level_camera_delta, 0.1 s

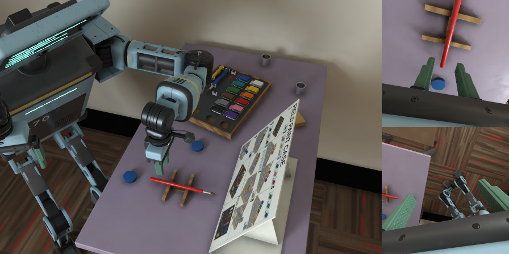R -415 735 596, 0 100 0, -98 0 -19, 110. L -94 958 776, 0 100 1, -30 1 -95, 36. Base. Camera 1060, -1 71 70, 100 1 0

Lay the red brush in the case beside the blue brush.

R500500500 L504504499500500500500 B500500500
